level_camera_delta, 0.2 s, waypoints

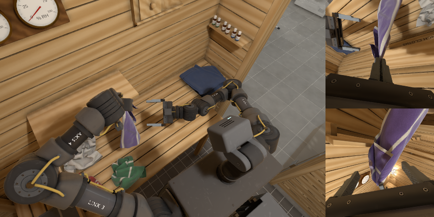R -54 808 481, -100 1 -4, 4 45 -89, 108. L -159 674 437, 2 86 50, -100 0 4, 3. Base. Camera 1189, 2 85 53, 100 -2 0

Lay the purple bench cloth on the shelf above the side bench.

R488498495508506503500 L501499499500486500503 B500500500
